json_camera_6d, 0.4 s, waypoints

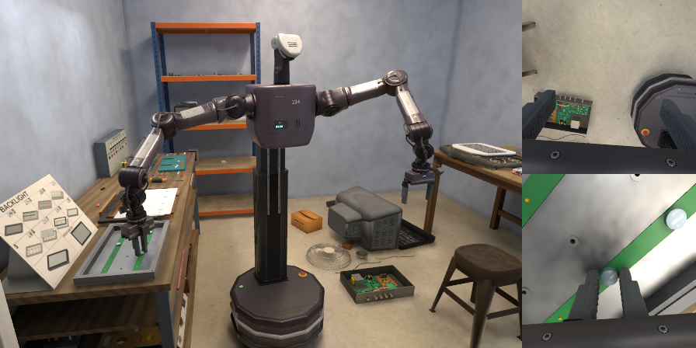R -440 283 1236, 2 95 30, 53 -26 81, 21. L 646 104 1397, 1 95 30, -96 10 -28, 110. Base. Camera 1418, -1 -95 -30
{"right": {"position": [-0.440, 0.283, 1.236], "rotation": [-0.848, -0.147, 0.510, 0.530, -0.263, 0.806], "gripper": 0.021}, "left": {"position": [0.646, 0.104, 1.397], "rotation": [0.292, 0.283, -0.914, -0.956, 0.098, -0.276], "gripper": 0.110}, "base": [0.000, 0.000, 0.000]}

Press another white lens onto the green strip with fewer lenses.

{"right": {"position": [-0.441, 0.272, 1.234], "rotation": [-0.848, -0.147, 0.510, 0.530, -0.262, 0.806], "gripper": 0.032}, "left": {"position": [0.646, 0.104, 1.397], "rotation": [0.293, 0.282, -0.914, -0.956, 0.098, -0.276], "gripper": 0.110}, "base": [0.000, 0.000, 0.000]}
